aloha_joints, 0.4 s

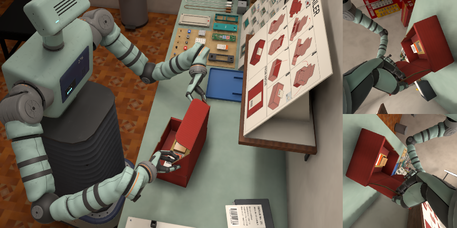R joints 39 45 -8 104 117 -76 -90, 562 -161 965, 77 44 -46, -49 87 1, 0, tips 13 32 104, 17 43 105, 4 45 104. L joints 43 13 9 104 105 -109 -77, 563 100 965, 76 -47 -46, 52 85 -1, 0, tips 13 -31 104, 20 -41 105, 3 -44 104. Torso joints 194. Base. Camera 771 -734 1935, -24 60 -76, 93 36 -1
[0.749, 0.226, 0.161, 1.818, 1.837, -1.895, -1.341, 0.00, 0.013, -0.031, 0.104, 0.020, -0.041, 0.105, 0.003, -0.044, 0.104, 0.687, 0.785, -0.134, 1.809, 2.050, -1.320, -1.567, 0.00, 0.013, 0.032, 0.104, 0.017, 0.043, 0.105, 0.004, 0.045, 0.104, 0.194, 0.000, 0.000, 0.000]

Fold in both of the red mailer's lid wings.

[0.699, 0.215, 0.032, 2.008, 1.468, -1.750, -1.062, 0.00, 0.015, -0.049, 0.097, 0.017, -0.031, 0.099, 0.003, -0.040, 0.102, 0.673, 0.818, -0.210, 2.015, 1.621, -1.176, -1.103, 0.00, 0.015, 0.049, 0.096, 0.016, 0.032, 0.100, 0.004, 0.041, 0.102, 0.194, 0.000, 0.000, 0.000]
